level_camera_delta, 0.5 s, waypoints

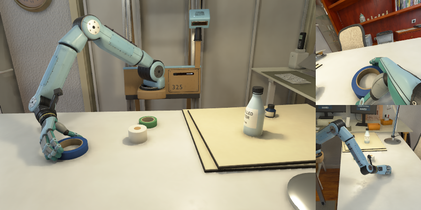R -304 379 674, 79 58 -22, -15 -17 -97, 96, tips 15 -20 119, 21 113 120, 4 113 121, -13 114 118, -28 110 98. Camera 401, -1 34 94, 100 3 0

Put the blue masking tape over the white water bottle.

R500500500500500500495t500514506i500492504m500495503r500490503l500492505
